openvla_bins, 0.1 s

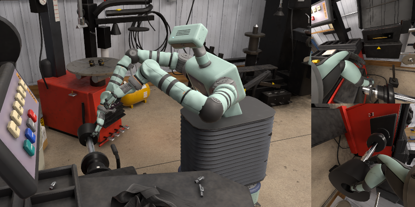R -344 150 1587, -64 72 28, 22 52 -83, 64, tips 14 4 104, 18 80 105, 4 80 105. L -177 1 1166, -50 64 59, 57 -27 78, 46, tips 13 -10 105, 18 -68 105, 4 -68 106. Camera 1403, 1 -91 -41

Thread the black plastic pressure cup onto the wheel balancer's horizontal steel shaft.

128 129 128 124 125 125 155 128 128 128 128 128 128 128 128 128 128 128 128 128 128 128 146 128 128 128 128 128 128 128 128 128
